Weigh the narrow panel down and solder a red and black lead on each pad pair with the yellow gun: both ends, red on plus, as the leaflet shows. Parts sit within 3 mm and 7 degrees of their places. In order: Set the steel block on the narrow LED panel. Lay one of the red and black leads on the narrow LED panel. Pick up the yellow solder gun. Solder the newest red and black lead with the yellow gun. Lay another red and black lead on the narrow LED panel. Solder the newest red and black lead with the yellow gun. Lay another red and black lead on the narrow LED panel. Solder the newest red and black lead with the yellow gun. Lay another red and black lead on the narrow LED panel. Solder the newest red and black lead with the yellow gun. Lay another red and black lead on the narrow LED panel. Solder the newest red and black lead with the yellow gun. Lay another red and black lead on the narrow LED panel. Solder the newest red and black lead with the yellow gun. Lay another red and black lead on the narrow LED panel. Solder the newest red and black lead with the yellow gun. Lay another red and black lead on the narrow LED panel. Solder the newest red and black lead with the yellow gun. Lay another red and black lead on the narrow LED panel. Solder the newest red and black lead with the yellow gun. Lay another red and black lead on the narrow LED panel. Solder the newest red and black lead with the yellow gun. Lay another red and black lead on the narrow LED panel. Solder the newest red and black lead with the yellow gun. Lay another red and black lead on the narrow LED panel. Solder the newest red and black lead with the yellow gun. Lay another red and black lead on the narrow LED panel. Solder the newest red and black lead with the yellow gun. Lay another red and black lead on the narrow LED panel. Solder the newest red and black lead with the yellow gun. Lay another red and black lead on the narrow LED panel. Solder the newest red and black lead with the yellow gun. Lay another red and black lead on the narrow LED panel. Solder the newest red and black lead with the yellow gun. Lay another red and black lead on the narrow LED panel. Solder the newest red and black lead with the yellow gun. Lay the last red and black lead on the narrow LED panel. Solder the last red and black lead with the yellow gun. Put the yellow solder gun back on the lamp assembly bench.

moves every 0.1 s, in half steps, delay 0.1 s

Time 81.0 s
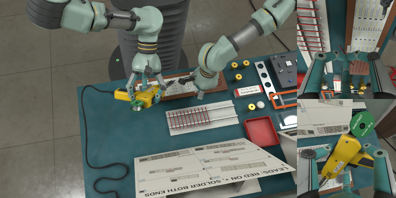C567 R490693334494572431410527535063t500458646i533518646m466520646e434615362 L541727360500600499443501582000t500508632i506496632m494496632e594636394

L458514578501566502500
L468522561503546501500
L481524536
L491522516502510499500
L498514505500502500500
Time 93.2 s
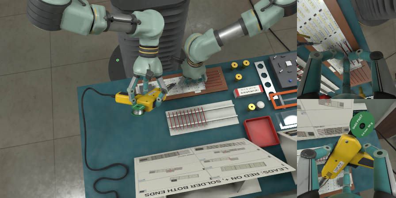C567 R491693332494572431410527535063t500458646i533518646m466520646e435616362 L534734371500600500481500598014t500514632i514492633m487492633e591639391

R519502522 L504484507495500521500t500504502i499501500m501500500
R520506523 L511484503492500534500t500499500m501501500
R518512520 L512484500491500542500t500497499
R512514514 L512486500491500542500t500497499
R507510508 L507488501493500536500t500498499
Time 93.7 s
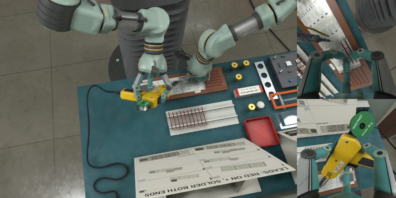C567 R495696336494572431410527535063t500458646i533518646m466520646e440618361 L536731371476597495481500598014t500516633i513493633m487493633e606644403

R500504504
L498494501
L497496502499500503500
hold
hold
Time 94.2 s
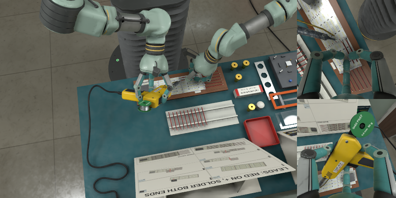C567 R496697336494572431410527535063t500458646i533518646m466520646e441618361 L536730371466594493481500598013t500515633i513493633m487493633e611646408

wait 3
L497498504
hold
hold
R497498504
R497502504
R497504504 L502494503500498500500
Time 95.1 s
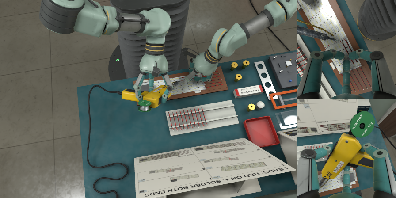C567 R496697336494572431410527535063t500458646i533518646m466520646e441619361 L536730371466594493481500598013t500515633i513493633m487493633e611646408

R497506502 L506488503502494499500
R497504499 L515482498503482496500
R497502499 L522476490506468494500
R498492501 L526476472511448491500
R498484505 L526480451515432490500
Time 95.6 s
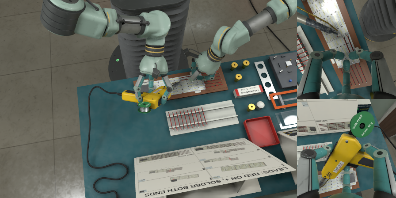C567 R495699336494572431410526535063t500458646i533519646m466520646e441620361 L540727369470595491463497593013t500515633i513493633m487493633e612644409

R499486510 L523486435517418489500
R496494514 L518490426518412488500
R495500512 L516494422518408488500
R497504506 L514496422517408486500
R497504502 L512496423517410486500
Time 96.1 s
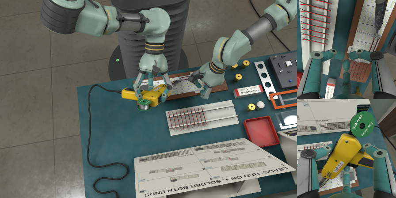C567 R495698337494572431410527535063t500458646i533518646m466520646e442619361 L545726352486599491413492548013t500515633i513493633m487493633e604643400

R498504501 L512498423517412486500
R497492502 L510500423517418489500
R499482503 L508502427512430489500
R497472499 L504506441510448492500
R495468491 L500508454506466494500
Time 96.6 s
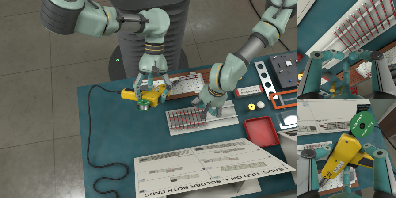C567 R495697337494572431410527535063t500458646i533518646m466520646e441618361 L548726335499600499401499489013t500515633i513493633m487493633e589644390

R487470477 L497512474503482496500
R482476464 L494510490
R482486460
R483492466 L498500501
R489496481
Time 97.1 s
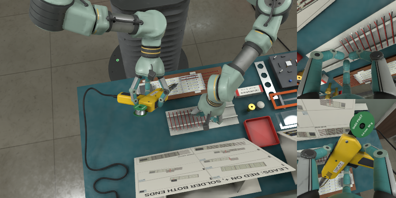C567 R492693329494572431410527535063t500458646i533518646m466520646e435617362 L547729331500600500402500481013t500515633i513493633m487493633e584646387

L499498503
hold
hold
L501506502
L501516502
L501520502
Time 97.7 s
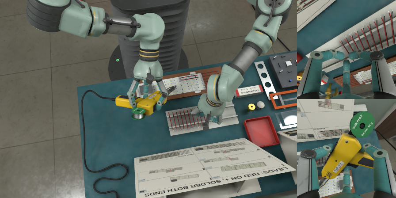C567 R491693328494572431410527535063t500458646i533518646m466520646e434617362 L547730331500600500402500482013t500515633i513493633m487493633e584647387

L499516503
L499512503
L499508503
L502504503
L505502504
